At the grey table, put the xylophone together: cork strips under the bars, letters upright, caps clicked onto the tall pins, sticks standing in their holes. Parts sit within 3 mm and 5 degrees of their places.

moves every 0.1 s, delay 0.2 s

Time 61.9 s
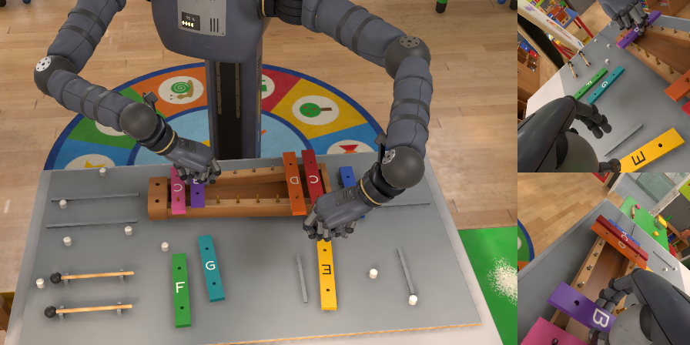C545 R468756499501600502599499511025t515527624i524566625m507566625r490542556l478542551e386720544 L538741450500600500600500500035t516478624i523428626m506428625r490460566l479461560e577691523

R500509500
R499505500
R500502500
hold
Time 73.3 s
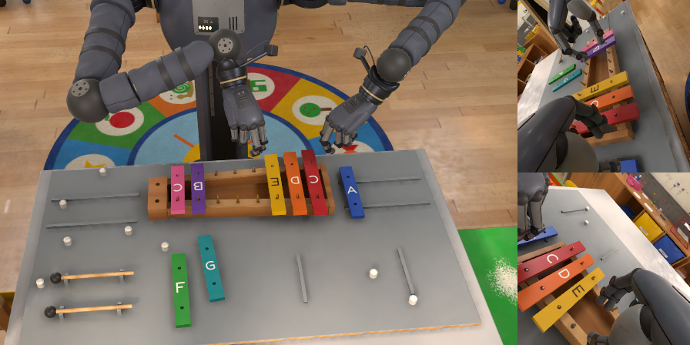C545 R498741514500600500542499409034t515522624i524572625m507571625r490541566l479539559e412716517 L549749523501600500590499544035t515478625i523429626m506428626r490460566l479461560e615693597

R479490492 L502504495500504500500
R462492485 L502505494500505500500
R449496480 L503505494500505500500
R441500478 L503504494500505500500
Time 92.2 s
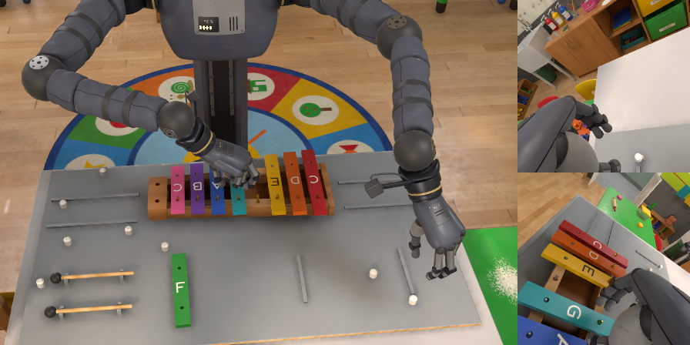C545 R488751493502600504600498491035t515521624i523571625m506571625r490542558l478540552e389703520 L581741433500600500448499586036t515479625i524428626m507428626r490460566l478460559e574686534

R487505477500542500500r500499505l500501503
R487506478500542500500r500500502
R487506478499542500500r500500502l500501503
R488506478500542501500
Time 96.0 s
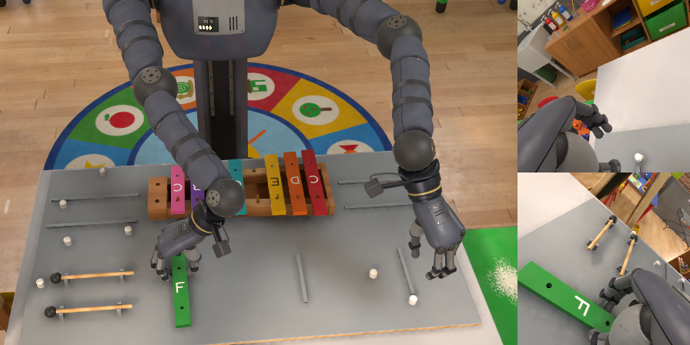C545 R462770447500600500401500485028t515525624i523568625m507568626r490541566l478539560e447709520 L581741433500600500448499586036t515479625i524428626m507428626r490460566l478460559e574686534

Rt502521494i499493498m499492496r500500497l501500497
R500500500t502521494i499491498m499491497
R501491501500497500500i499490497m500490496r500500497l501500497
R503481503500493500500r500500497
R506481507500486500500l501500498e462489488
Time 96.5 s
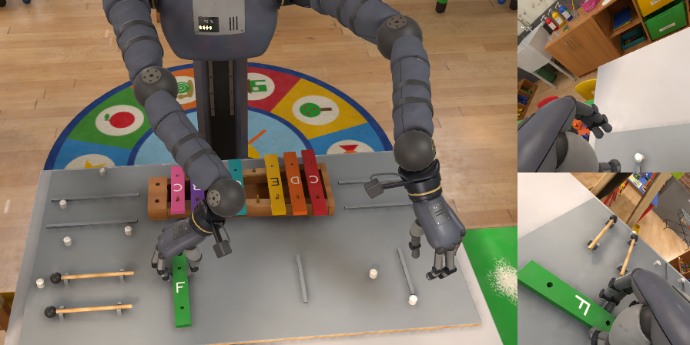C545 R462770447501600500401501485025t515527624i523567625m506567625r490540563l479539557e447709520 L581741433500600500448499586036t515479625i524428626m507428626r490460566l478460559e574686534

R509486511500479500500t502520494r500500497l500500498e460492490
R511489515501474500500
R514489518501468500500r500501497l500500498
R517490520500462500500
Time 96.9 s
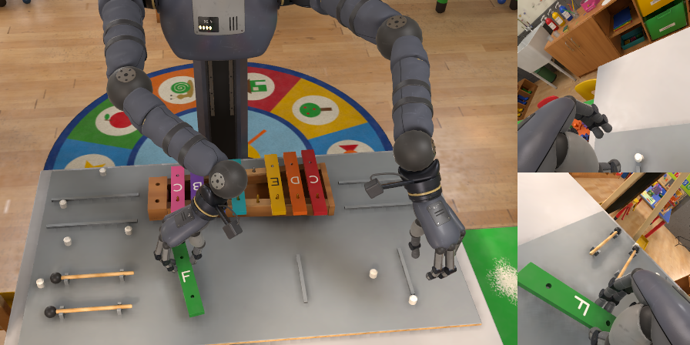C545 R465763449500600500406500466025t515527624i524567625m507567625r490540560l479539555e432707516 L581741433500600500448499586036t515479625i524428626m507428626r490460566l478460559e574686534

R519490522500459500500e463489499
R520490523500458499500r499501498l500501499
R520490522501458499500
R519491522501458500500
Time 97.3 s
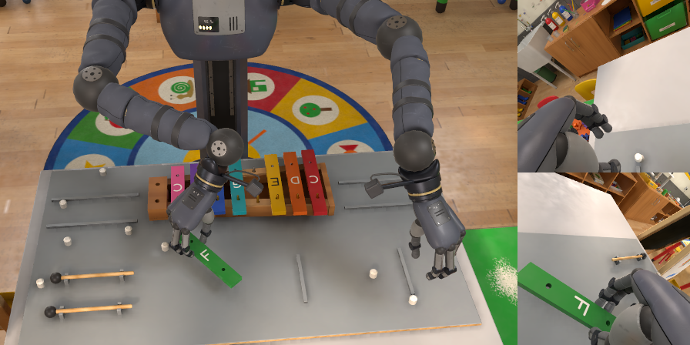C545 R471759458500600500436500423025t515527624i524567625m507567625r490541558l479539553e416705515 L581741433500600501448499586036t515479625i524428626m507428626r490460566l478460559e574686534

R519490522500459500500e473489504
R519490522500459499500m499490497r500502499l500501499
R519490522501459499500
R518490522500458499500
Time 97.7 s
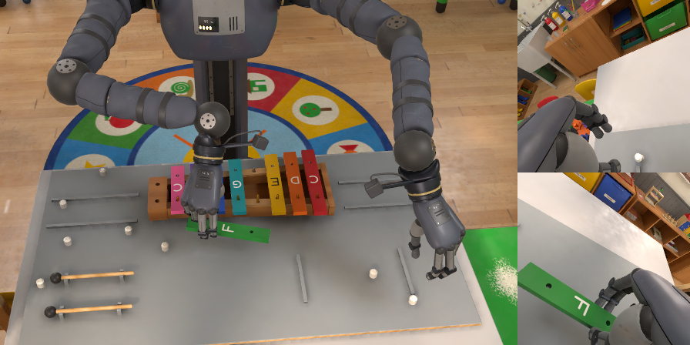C545 R479754467499600500492500400025t515527624i524567625m507567625r490542557l479540552e403702516 L581741433500600501448499586036t515479625i524428626m507428626r490460566l478460559e574686534

R518490521500458499500e485492504
R519490521501459500500
R520490521501459500500
R519491521500458499500
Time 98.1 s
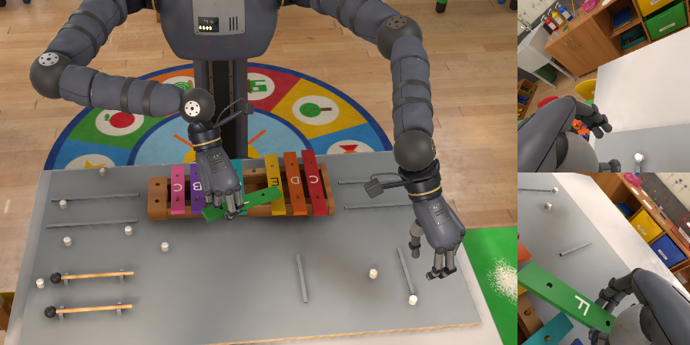C545 R487750477500600500551500414025t515527624i524567625m506567625r490543556l478541551e395699518 L581741433500600500448499586036t515479625i524428626m507428626r490460566l478460559e574686534

R518493521500458499500
R518496521501459499500
R518503520501461500500
R516511518500466500500
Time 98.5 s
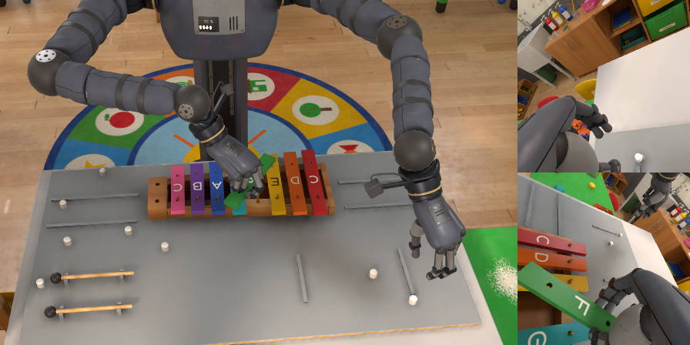C545 R495745486500600500591500459025t515527624i524567625m506567625r490543556l478541551e396698517 L581741433500600500448499586036t515479625i524428626m507428626r490460566l478460559e574686534

R511519512500476500500
R506522506500487500500
R502514502
R500505501500499500500
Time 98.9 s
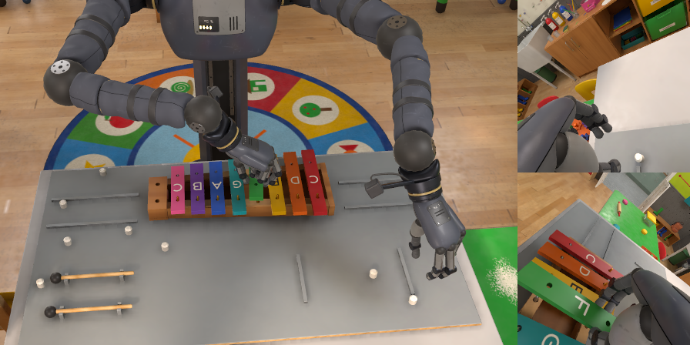C545 R501748493500600500600500503025t515527624i524567625m506567625r490543556l478541551e403704516 L581741433500600500448499586036t515479625i524428626m507428626r490460566l478460559e574686534

hold
hold
R499507500502500499500e499500500
R499513500504499499500
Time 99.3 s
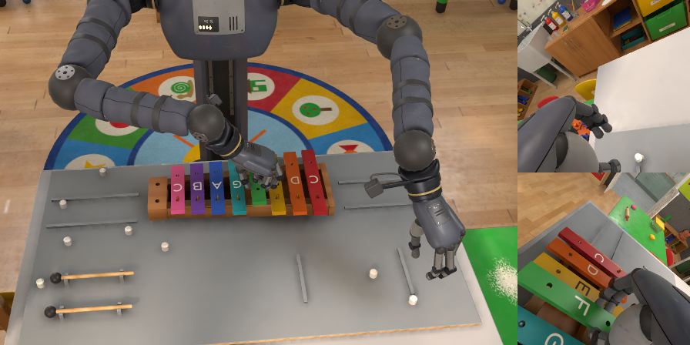C545 R502752494500600500599500510025t515527624i524567625m506567625r490543556l478541551e404707516 L581741433500600500448499586036t515479625i524428626m507428626r490460566l478460559e574686534

R499515500
R500513500
R500510500
R500506501
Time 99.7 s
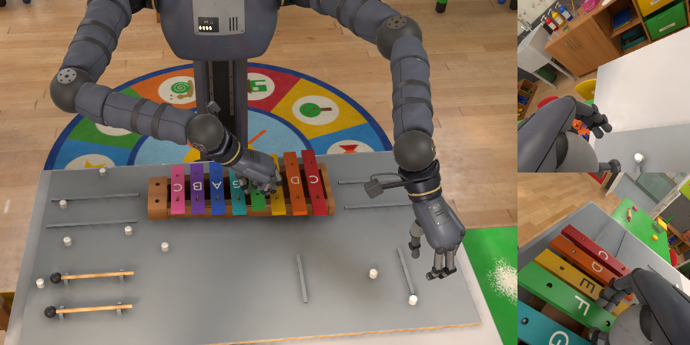C545 R501757494500600504599499511025t515527624i524567625m506567625r490543556l478541551e405709517 L581741433500600500448499586036t515479625i524428626m507428626r490460566l478460559e574686534

hold
R500501500
hold
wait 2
Lt500503501i499495501m499504497
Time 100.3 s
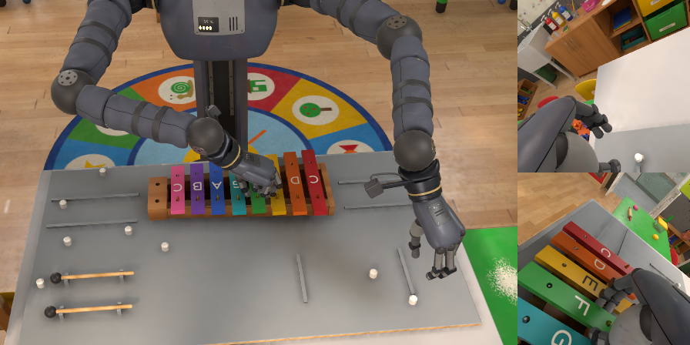C545 R502759494500600504599499511025t515527624i524567625m506567625r490543556l478541551e405710517 L581741433500600500448499586036t515479625i524428626m507428626r490460566l478460559e574686534

Lt500513502i497484502m498518486
Lt500525500i494475500m499527469
Lt500529498i493473498m500524460
Lt500522496i494481496m501511468
Lm501502479
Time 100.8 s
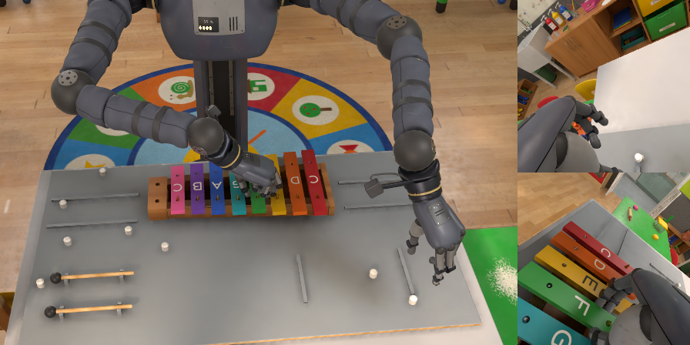C545 R502759494500600504599499511025t515527624i524567625m506567625r490543556l478541551e405710517 L581741433500600500448499586051t515496626i520408627m505451604r490460566l478460559e574686534

Lt500504499
Lm500500495
Lm500500498
hold
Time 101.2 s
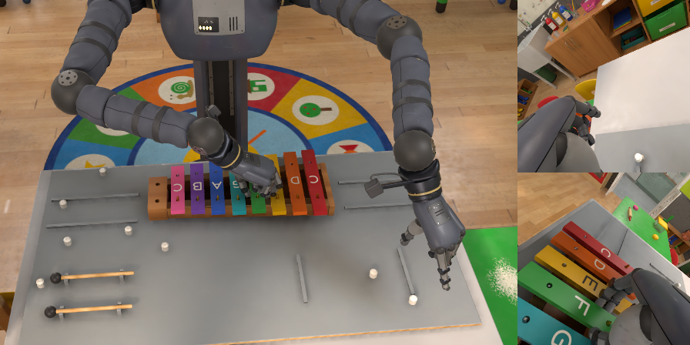C545 R502759494500600504599499511025t515527624i524567625m506567625r490543556l478541551e405710517 L581741433500600500448499586072t515512623i516394624m506456576r490460566l478460559e574686534

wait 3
Rt500513497i499493498m500494498 Lt500490502i499512502
Rt500503500i500498500m500498500 Lt500483502i499518502
Rt500499500i500501500m500501500 Lt500485501i500516501
Rt500498500i500503500m500503500 Lt500489500i500511500
Rt500497500i500504500m500504500 Lt500492500i500511500
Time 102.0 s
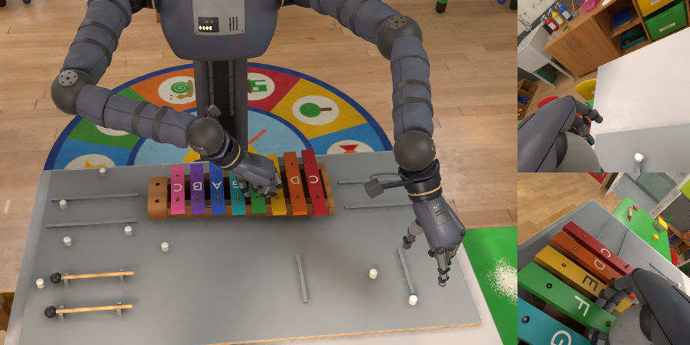C545 R502759494500600504599499511026t515526624i524567625m506567625r490543556l478541551e405710517 L581741433500600500448499586058t515504625i515405626m506456575r490460566l478460559e574686534

Rt500498500m500503500 Lt500488500i500512500
Rt500498500i500501500 Lt500489500i500512500
Rt500497500 Lt500491500i500512500
Rm500503500 Lt500492500i500505500
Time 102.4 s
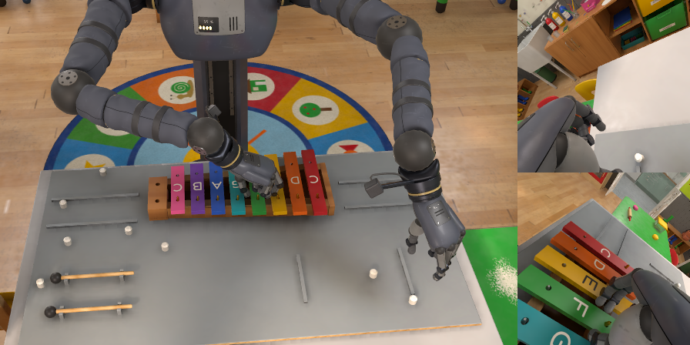C545 R502759494500600504599499511030t515525624i524571625m506569625r490543556l478541551e405710517 L581741433500600500448499586034t515488625i515422626m506456575r490460566l478460559e574686534

Lt500491500i500506500
Rt500497500 Lt500498499i500505499
Rm500503501 Lt500499500i500502500
Rt500496500 Lt500498499i500503499
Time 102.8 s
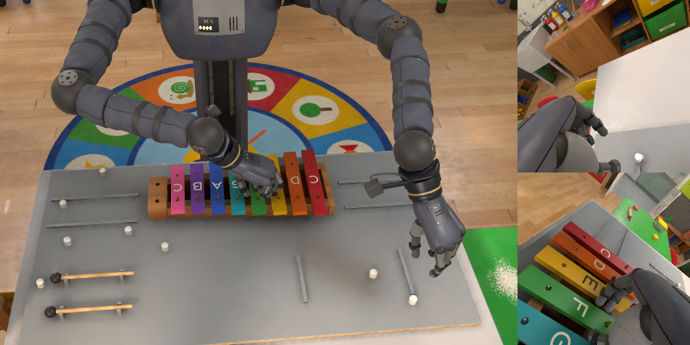C545 R502759494500600504599499511031t515524624i524571625m506570624r490543556l478541551e405710517 L581741433500600500448499586019t515477625i515430626m506457574r490460566l478460559e574686534

Lt501488498i501509498m500500498r500500498l501500499
Lt500496500i500501500m500500499r499500500l501501500
Lt501494499i501506499r500500499l500500499
R499499500t501496501 L500502500t499503501i499495501r500500501l500501500
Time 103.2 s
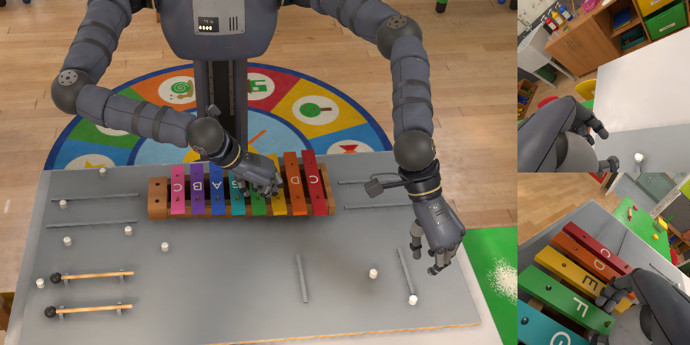C545 R502759494500600504599499511031t515524623i524571625m506570625r490543556l478541551e405710517 L581741433500600500448499586010t515472624i516437624m506457573r490460565l479460559e574686534

R498490500m500503502 L500505500t500502501m500500501
R491482500t500496501 L500508500l500500501
R474480501500501500500t500499500m500499500r500499502l500499501 L500509500
R456484501t499501500m500499499r500498504l500499503e460489510 L499509501
